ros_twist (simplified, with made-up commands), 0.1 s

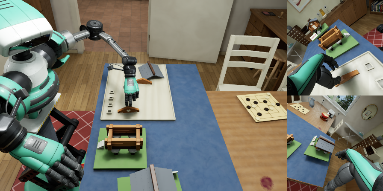R 378 -461 400, 0 0 -100, 100 0 0, 96, tips 15 -12 123, 21 106 124, 4 106 125, -13 107 122, -28 104 102. L 439 158 97, -1 -1 -100, -26 97 0, 26, tips 15 -26 124, 24 -67 126, 6 -67 125, -10 -40 66, -22 -39 59. Base. Camera 621 -741 915, -8 76 -64, 99 13 3

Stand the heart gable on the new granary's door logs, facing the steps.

right_twist: {linear: {x: 0.000, y: 0.000, z: 0.000}, angular: {x: 0.00, y: 0.00, z: 0.00}}
right_gripper: {position: 0.096}
right_thumb: {thumb_x: 0.000, thumb_y: 0.000, thumb_z: 0.000}
right_index: {index_x: 0.000, index_y: 0.000, index_z: 0.000}
right_middle: {middle_x: 0.000, middle_y: 0.000, middle_z: 0.000}
right_ring: {ring_x: 0.000, ring_y: 0.000, ring_z: 0.000}
right_little: {little_x: 0.000, little_y: 0.000, little_z: 0.000}
left_twist: {linear: {x: -0.005, y: 0.030, z: -0.077}, angular: {x: 0.02, y: -0.06, z: 0.00}}
left_gripper: {position: 0.026}
left_thumb: {thumb_x: 0.000, thumb_y: 0.000, thumb_z: 0.000}
left_index: {index_x: 0.000, index_y: 0.000, index_z: 0.000}
left_middle: {middle_x: 0.000, middle_y: 0.000, middle_z: 0.000}
left_ring: {ring_x: 0.000, ring_y: 0.000, ring_z: 0.000}
left_little: {little_x: 0.000, little_y: 0.000, little_z: 0.000}
cmd_vel: {linear: {x: 0.000, y: 0.000}, angular: {z: 0.00}}
